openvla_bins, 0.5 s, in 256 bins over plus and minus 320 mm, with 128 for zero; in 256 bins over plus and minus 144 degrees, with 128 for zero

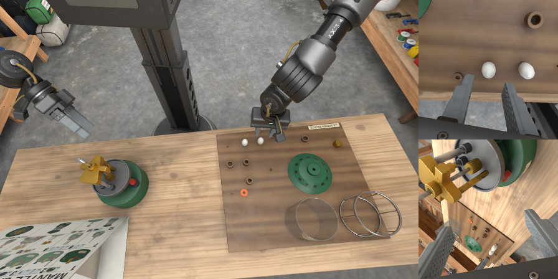R -358 -30 589, 58 67 47, -39 -28 88, 87. L 192 -23 708, 6 44 90, -99 -8 11, 36. Base. Camera 735, -6 -45 -89

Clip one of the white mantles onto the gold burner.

125 120 134 139 151 136 201 128 128 128 128 128 128 83 128 128 128
